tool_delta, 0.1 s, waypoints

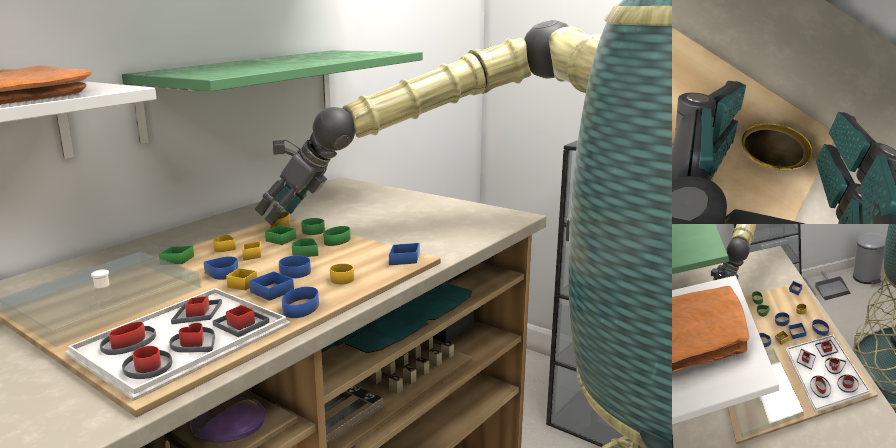R -147 416 1406, -58 77 27, 42 0 91, 72. Camera 469, -1 31 95, 100 4 0

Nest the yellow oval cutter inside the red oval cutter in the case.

R500500500500500500485
